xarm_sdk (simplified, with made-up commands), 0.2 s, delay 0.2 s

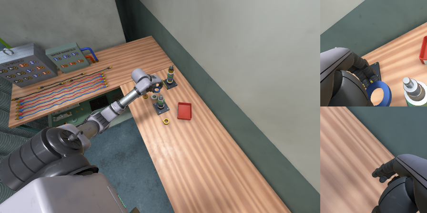R 291 -413 102, 0 0 -100, 100 0 0, 96, tips 15 -12 123, 26 105 124, 5 106 125, -16 106 122, -40 102 103. L 523 434 197, 2 0 -100, -100 0 -2, 42, tips 15 -17 124, 23 -75 125, 5 -74 125, -12 -42 56, -28 -40 51. Base. Head 48 62. Camera 203 48 879, 31 35 -88, 74 -67 0
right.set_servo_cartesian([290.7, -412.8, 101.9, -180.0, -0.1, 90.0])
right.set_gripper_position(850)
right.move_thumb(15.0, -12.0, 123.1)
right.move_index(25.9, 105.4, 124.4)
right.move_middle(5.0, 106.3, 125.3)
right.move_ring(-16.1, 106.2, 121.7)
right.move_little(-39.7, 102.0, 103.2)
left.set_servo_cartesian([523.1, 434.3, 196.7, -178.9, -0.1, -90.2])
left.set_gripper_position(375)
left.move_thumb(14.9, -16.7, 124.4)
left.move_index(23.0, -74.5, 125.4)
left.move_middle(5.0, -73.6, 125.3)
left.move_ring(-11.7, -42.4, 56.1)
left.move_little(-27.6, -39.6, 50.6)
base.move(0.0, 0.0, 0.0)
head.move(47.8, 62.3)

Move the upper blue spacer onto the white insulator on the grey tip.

right.set_servo_cartesian([290.7, -413.3, 102.1, -180.0, 0.0, 90.0])
left.set_servo_cartesian([530.3, 475.6, 114.7, -178.6, 0.0, -90.2])
left.set_gripper_position(246)
left.move_thumb(16.9, -37.9, 120.3)
left.move_index(22.1, -63.6, 123.5)
left.move_middle(5.0, -63.2, 122.5)
left.move_ring(-11.6, -42.8, 55.7)
left.move_little(-27.4, -39.6, 50.6)
base.move(0.2, 0.0, 0.0)
head.move(47.6, 62.3)
